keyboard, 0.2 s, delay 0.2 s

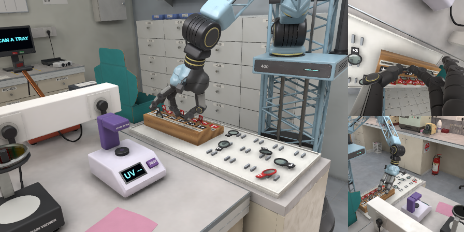R 13 315 867, -22 94 26, -86 -31 40, 13, tips 0 -19 176, 30 99 175, 0 17 177, -30 98 175. Camera 430, -2 35 94, 100 5 0

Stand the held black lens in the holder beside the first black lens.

> a9 r5 w19 k9 e1 j6 x13
